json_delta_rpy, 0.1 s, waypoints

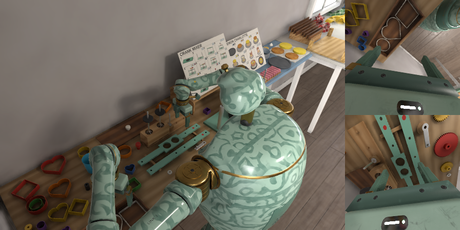R 490 -140 994, -1 -1 -100, -99 14 1, 80. L 256 416 1118, 0 1 -100, -86 -50 0, 110. Base. Camera -271 621 1943, 56 -51 -65, -67 -74 0

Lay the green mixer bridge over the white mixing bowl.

{"right": {"position": {"x": 18.8, "y": 57.8, "z": -31.1}, "rotation": {"roll": 0.4, "pitch": -0.2, "yaw": 8.2}}, "left": {"position": {"x": 0.1, "y": -0.8, "z": 0.4}, "rotation": {"roll": -0.1, "pitch": 0.0, "yaw": 0.0}}, "base": {"forward": 0.0, "left": 0.4, "turn_left": 0.0}}
